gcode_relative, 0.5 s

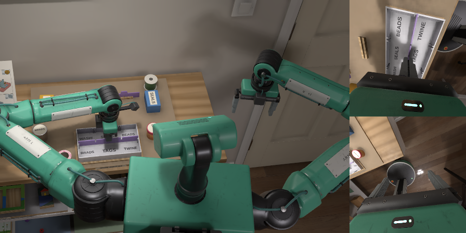R 452 -217 304, 0 0 -100, 0 -100 0, 110. L 473 250 64, -1 1 -100, -98 -21 0, 2. Base. Camera -623 136 1570, 63 -6 -78, 3 -99 10

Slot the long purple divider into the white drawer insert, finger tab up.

T2 G91 G1 X-0.1 Y0.0 Z-11.8 A0.0 B0.0 C0.0 S0.0
